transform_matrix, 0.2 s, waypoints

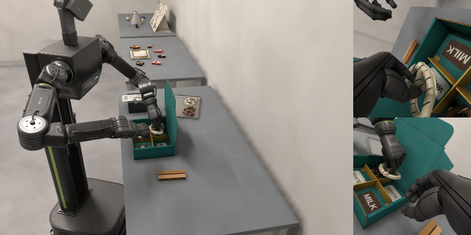R 443 -198 167, -9 32 -94, 60 77 21, 14, tips 13 26 105, 20 52 105, 6 52 105, -8 34 56, -18 33 50. L 463 -15 104, 33 7 -94, -33 94 -5, 4, tips 12 -28 105, 13 -52 105, 6 -37 54, -9 -36 49, -18 -35 44. Base. Camera 805 -1187 945, -17 82 -54, 97 22 3
right matrix: -0.794 0.602 -0.087 0.443 0.550 0.771 0.320 -0.198 0.260 0.207 -0.943 0.167; gripper: 0.014; thumb: 0.013 0.026 0.105; index: 0.020 0.052 0.105; middle: 0.006 0.052 0.105; ring: -0.008 0.034 0.056; little: -0.018 0.033 0.050
left matrix: -0.884 -0.329 0.332 0.463 -0.327 0.943 0.065 -0.015 -0.334 -0.051 -0.941 0.104; gripper: 0.004; thumb: 0.012 -0.028 0.105; index: 0.013 -0.052 0.105; middle: 0.006 -0.037 0.054; ring: -0.009 -0.036 0.049; little: -0.018 -0.035 0.044
base: 0.000 0.000 0.000

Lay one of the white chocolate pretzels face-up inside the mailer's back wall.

right matrix: -0.794 0.602 -0.086 0.443 0.550 0.771 0.320 -0.198 0.259 0.207 -0.943 0.167; gripper: 0.013; ring: -0.009 0.034 0.055; little: -0.017 0.033 0.050
left matrix: -0.832 -0.400 0.385 0.499 -0.367 0.916 0.160 -0.047 -0.416 -0.008 -0.909 0.090; gripper: 0.000; thumb: 0.013 -0.036 0.102; index: 0.014 -0.044 0.103; middle: 0.006 -0.037 0.055
